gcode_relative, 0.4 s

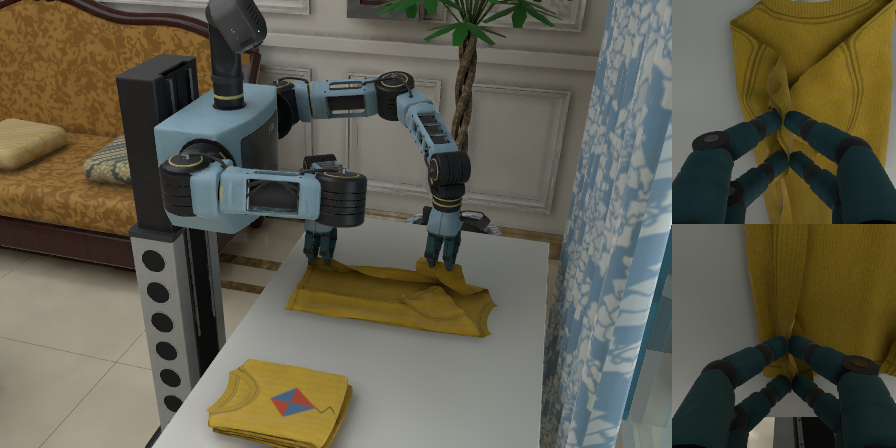R 225 75 803, 0 0 -100, -1 -100 0, 0, tips 18 -3 131, 19 9 131, -19 14 131, -19 -1 131. L 508 47 854, 0 0 -100, -14 -99 0, 0, tips 19 7 131, 19 -9 132, -19 -3 131, -19 11 130. Base. Camera 637 -1226 1623, -25 85 -47, 96 28 0

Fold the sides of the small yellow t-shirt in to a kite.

T1 G91 G1 X0.1 Y-9.4 Z-4.1
T2 G91 G1 X-0.3 Y-27.4 Z-16.3 A0.3 B0.1 C-4.8 S0.0
